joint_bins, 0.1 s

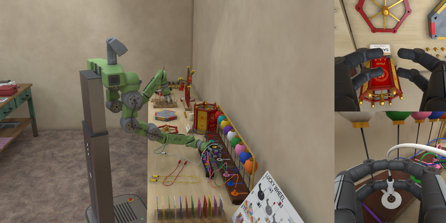R joints 2 -8 56 25 64 72 -1, 605 -438 85, 45 -89 -5, -89 -45 -2, 0, tips 19 -8 130, 18 3 130, -18 11 128, -18 -11 129. L joints 6 -1 72 64 105 164 -10, 562 247 233, 29 3 -96, 33 94 13, 21, tips 19 18 131, 18 -18 131, -18 -19 131, -18 19 131. Torso joints 646. Base. Camera -488 -1856 1019, 41 84 -34, 90 -44 0

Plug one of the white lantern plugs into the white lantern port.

128 130 125 127 127 128 131 0 128 128 128 128 128 128 128 128 128 128 128 128 128 128 128 128 128 128 128 42 128 128 128 128 128 128 128 128 128 128 128 128 128 128 128 128
